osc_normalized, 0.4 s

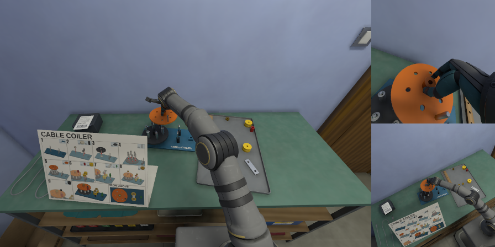R 669 263 168, 9 33 -94, 96 -27 0, 12, tips 13 21 104, 12 55 105, 6 37 53. Base. Camera 24 158 675, 74 -1 -68, -2 -100 0

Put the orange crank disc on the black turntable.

[-0.116, 0.205, -0.053, 0.012, -0.003, 0.382, 1.00, 0.000, 0.000, 0.000, 0.000, 0.000, 0.000, 0.000, 0.000, 0.000, 0.000, 0.000, 0.000]
